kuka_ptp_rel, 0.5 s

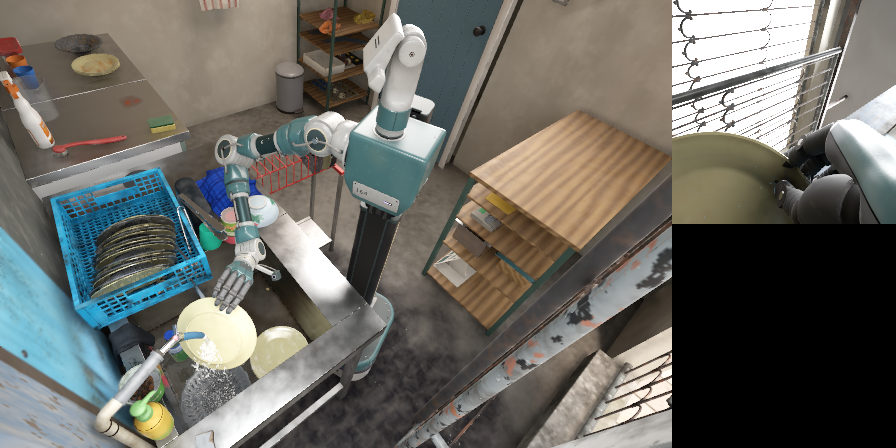R joints 11 63 -57 110 72 53 -58, 504 -179 436, 98 10 -17, 10 50 86, 0, tips 17 58 119, 21 71 125, 4 68 125, -12 65 121, -28 67 109. Torso joints 732. Base. Camera 771 194 1251, -61 -26 -75, -48 87 9

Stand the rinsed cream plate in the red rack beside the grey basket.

PTP_REL {A1 0.61, A2 1.41, A3 0.47, A4 -1.94, A5 -0.95, A6 0.35, A7 3.74}
